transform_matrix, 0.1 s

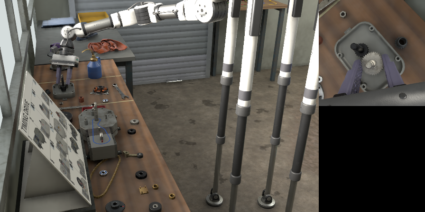R 881 -108 50, 12 46 -88, 97 -25 1, 36. Base. Camera 491 1485 690, -3 -90 -43, -100 3 0
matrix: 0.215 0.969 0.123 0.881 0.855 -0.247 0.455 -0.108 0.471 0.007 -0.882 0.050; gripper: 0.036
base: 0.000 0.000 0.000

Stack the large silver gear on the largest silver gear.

matrix: 0.215 0.969 0.122 0.881 0.856 -0.248 0.453 -0.107 0.469 0.007 -0.883 0.049; gripper: 0.048
